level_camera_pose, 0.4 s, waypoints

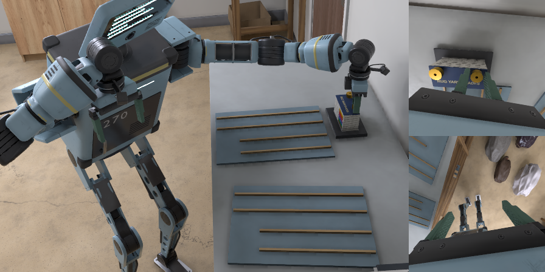R -281 725 1044, 0 100 0, -77 0 -64, 110. L 440 986 1440, 0 100 0, -15 0 -99, 32. Base. Camera 1088, -5 59 80, 100 9 0
R430681511500600500423500436110 L610747610500600500485500401032 B500500500

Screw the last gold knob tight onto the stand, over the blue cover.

L610747610500600500570500429032
